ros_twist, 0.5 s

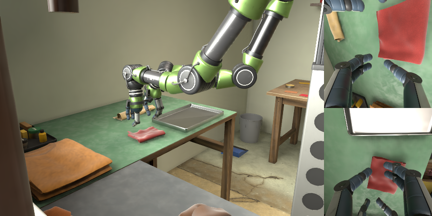R 611 -75 88, 5 -1 -100, -99 14 -5, 26, tips 0 -22 145, 12 21 147, -12 21 147. L 652 37 84, 39 -27 -88, -72 51 -47, 26, tips 0 22 145, 12 -21 146, -12 -21 146. Base. Camera -74 1053 534, 46 -83 -30, -87 -48 -1

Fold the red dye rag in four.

right_twist: {linear: {x: -0.075, y: -0.055, z: 0.028}, angular: {x: -0.09, y: -0.32, z: -0.29}}
right_gripper: {position: 0.026}
right_thumb: {thumb_x: 0.000, thumb_y: 0.000, thumb_z: 0.000}
right_index: {index_x: 0.000, index_y: 0.000, index_z: 0.000}
right_middle: {middle_x: 0.000, middle_y: 0.000, middle_z: 0.000}
left_twist: {linear: {x: -0.036, y: -0.037, z: -0.012}, angular: {x: -0.05, y: -0.06, z: -0.02}}
left_gripper: {position: 0.027}
left_thumb: {thumb_x: 0.000, thumb_y: 0.000, thumb_z: 0.000}
left_index: {index_x: 0.000, index_y: 0.000, index_z: 0.000}
left_middle: {middle_x: 0.000, middle_y: 0.000, middle_z: 0.000}
cmd_vel: {linear: {x: 0.000, y: 0.000}, angular: {z: 0.000}}
